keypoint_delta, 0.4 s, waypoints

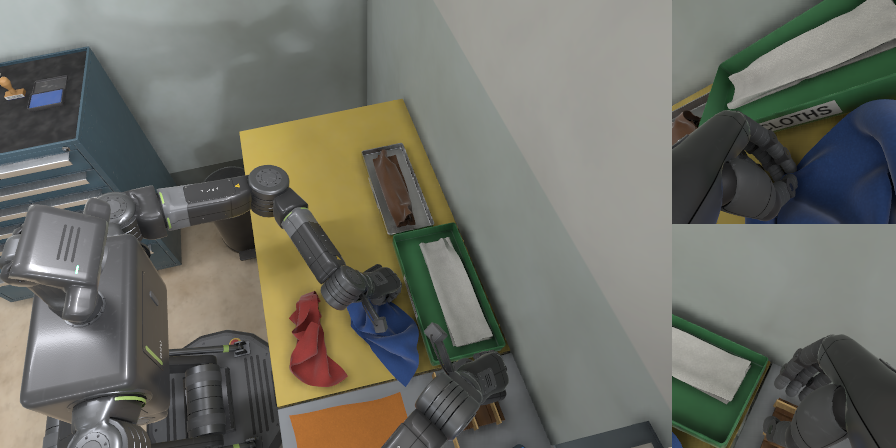R 204 870 203, -8 94 33, 97 0 23, 29, tips 15 25 124, 21 69 125, 4 69 125, -12 70 122, -28 71 109. L 59 1023 395, 0 100 0, -82 0 -58, 0, tips 16 -43 121, 21 -57 124, 4 -57 124, -13 -55 122, -28 -57 109. Base. Camera 1037, -5 86 52, 100 6 0

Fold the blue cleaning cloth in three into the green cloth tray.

R499500500505499501496499499t500500500i500500500m500500500l500500500 L499474500497500499497500499t500496498i500504499m500501500r500500500l500501500
